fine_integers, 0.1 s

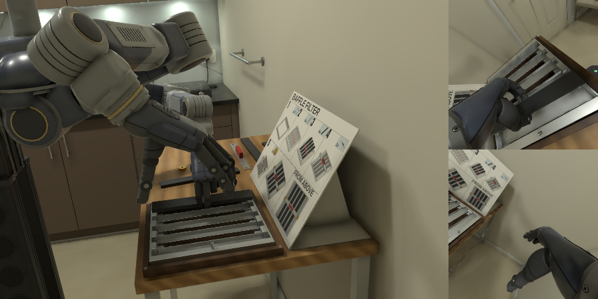R 330 -473 1136, 0 0 -100, 100 0 0, 96, tips 15 -12 123, 21 106 124, 4 106 125, -13 107 122, -28 104 102. L 383 -68 914, 1 16 -99, 1 99 16, 29, tips 14 -24 124, 24 -68 125, 6 -68 125, -11 -43 56, -22 -42 51. Base. Camera 317 -968 1370, 14 93 -34, 98 -17 -7
32953,-47252,113634,-22204,-22203,28,9600,1498,-1206,12306,2111,10567,12423,396,10634,12532,-1254,10669,12162,-2814,10436,10223,38254,-6753,91370,217,31269,2497,2924,1384,-2361,12391,2385,-6758,12492,634,-6812,12466,-1051,-4267,5627,-2187,-4156,5071,0,0,0

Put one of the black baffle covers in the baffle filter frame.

32950,-47237,113639,-22211,-22209,49,9600,1492,-1200,12307,2113,10562,12425,393,10631,12533,-1256,10666,12164,-2815,10434,10224,38188,-6709,91017,-54,31292,2512,1469,1520,-3698,12092,2312,-6116,12324,552,-6231,12285,-1025,-4250,5639,-2109,-4081,5108,-3,6,1
